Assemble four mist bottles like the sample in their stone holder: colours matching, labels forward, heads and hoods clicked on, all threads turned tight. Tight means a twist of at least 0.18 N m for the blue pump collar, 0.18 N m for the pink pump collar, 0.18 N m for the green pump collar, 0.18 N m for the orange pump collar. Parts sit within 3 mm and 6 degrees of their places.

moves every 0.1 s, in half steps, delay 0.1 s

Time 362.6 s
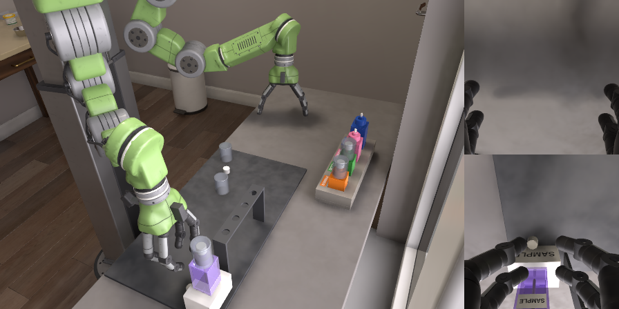C536 R464648373514599494547499588029t518477647i518523647m482523647r482477647e423616440 L533657527497598483598500482126t518574647i518426647m482426647r482574647e461618547

R504536487
R507524492
hold
R500504500
hold
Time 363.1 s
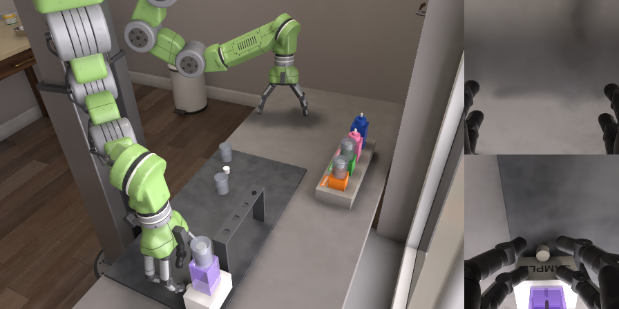C536 R465655369514599493547500588029t518477647i518523647m482523647r482477647e424620438 L533657527497599483598500482126t518574647i518426647m482426647r482574647e461618547

hold
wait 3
R500500504
hold
hold
R498498501
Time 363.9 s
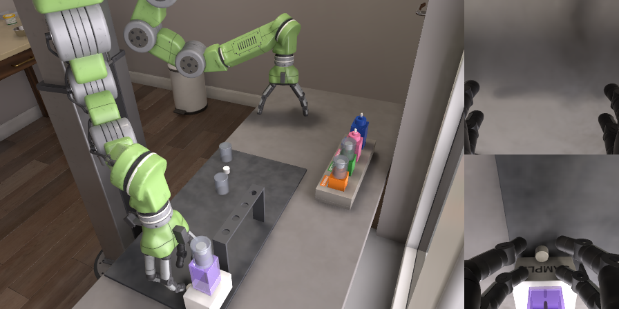C536 R465656370514599493547500588029t518477647i518523647m482523647r482477647e424621439 L533657527497599483598500482126t518574647i518426647m482426647r482574647e461618547

hold
R498504501501498502500
R498522501501494502500
R497534499501492502500
R499534498500494500500
R500524500
R498512501
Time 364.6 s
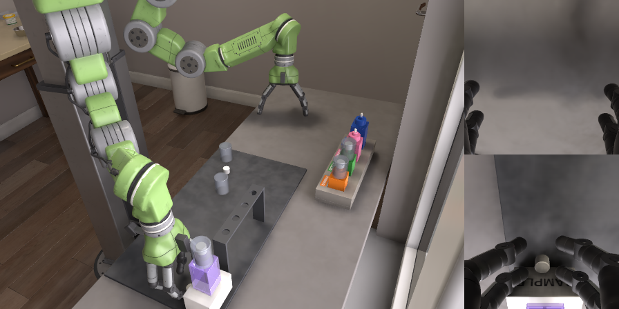C536 R465662369513599494543500590029t518477647i518523647m482523647r482477647e424623438 L533657527497599483598500482126t518574647i518426647m482426647r482574647e461618547

R498502501
hold
Rt501506500i500495500m500495500r500505500
Rm500494500r500506500
Rt500507500i500495500m500494500r500506500
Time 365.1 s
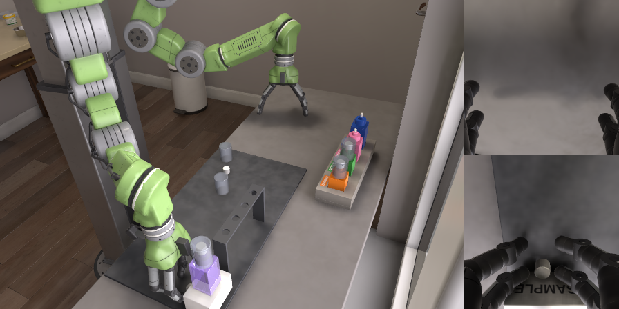C536 R465663369513599494543500590024t518480647i518521647m482521647r482479647e423624439 L533657527497599483598500482126t518574647i518426647m482426647r482574647e461618547

Rt500506500i500495500m500494500r500506500
Rt500506500i500495500m500494500r500506500
Rt500505500i500495500m500494500r500506500
Rt500503499i500495500m500499499r500501499
Rt500503498i500496498m500494497r500506497
